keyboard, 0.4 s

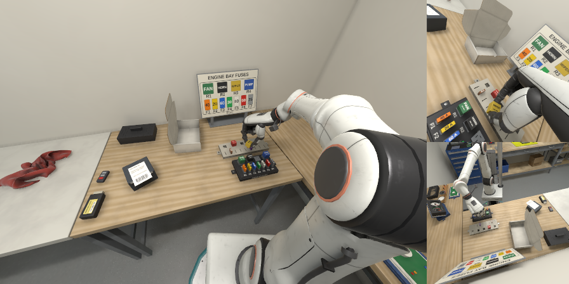R 185 506 527, -3 100 -1, -68 -1 73, 9, tips 22 44 176, 22 86 178, 10 64 89, -14 60 80, -31 59 73. Base. Camera 641, 0 69 72, 100 0 0

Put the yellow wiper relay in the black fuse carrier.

> d44 f23 s29 e25 x9
